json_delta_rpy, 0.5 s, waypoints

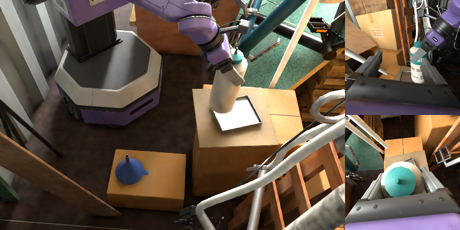R 677 33 675, 38 49 -79, 79 -62 -1, 82. L 548 128 742, 97 -24 -7, -25 -93 -28, 94. Camera 1017 -520 1289, -43 41 -80, 66 75 3

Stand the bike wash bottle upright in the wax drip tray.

{"right": {"position": {"x": 32.8, "y": 33.6, "z": -19.4}, "rotation": {"roll": 0.4, "pitch": -0.6, "yaw": 0.3}, "grip": 0.77}, "left": {"position": {"x": -0.8, "y": -0.2, "z": 0.8}, "rotation": {"roll": 0.0, "pitch": -0.1, "yaw": -0.1}}}
